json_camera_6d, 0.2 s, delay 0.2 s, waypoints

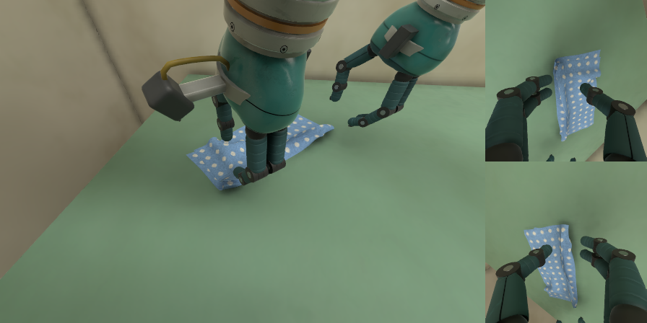R 197 -104 326, -17 46 87, 49 81 -32, 43, tips 0 -30 145, 12 30 147, -12 29 147. L -7 -17 239, -17 45 88, -48 -81 33, 43, tips 0 30 146, 12 -29 147, -12 -30 147. Base. Head 7 46. Camera 242, 0 -70 -72
{"right": {"position": [0.197, -0.104, 0.326], "rotation": [0.854, -0.372, 0.364, 0.491, 0.808, -0.324], "gripper": 0.043, "thumb": [0.000, -0.030, 0.145], "index": [0.012, 0.030, 0.147], "middle": [-0.012, 0.029, 0.147]}, "left": {"position": [-0.007, -0.017, 0.239], "rotation": [-0.861, 0.365, -0.355, -0.480, -0.813, 0.328], "gripper": 0.043, "thumb": [0.000, 0.030, 0.146], "index": [0.012, -0.029, 0.147], "middle": [-0.012, -0.030, 0.147]}, "base": [0.000, 0.000, 0.000], "head": [0.121, 0.798]}

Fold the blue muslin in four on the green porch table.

{"right": {"position": [0.198, -0.123, 0.306], "rotation": [0.914, -0.292, 0.281, 0.399, 0.765, -0.505], "gripper": 0.043, "thumb": [0.000, -0.031, 0.145], "index": [0.012, 0.030, 0.147], "middle": [-0.012, 0.030, 0.147]}, "left": {"position": [-0.025, -0.053, 0.236], "rotation": [-0.917, 0.285, -0.280, -0.393, -0.768, 0.506], "gripper": 0.043, "thumb": [0.000, 0.030, 0.146], "index": [0.012, -0.030, 0.146], "middle": [-0.012, -0.030, 0.147]}, "base": [0.000, -0.001, 0.000], "head": [0.121, 0.798]}
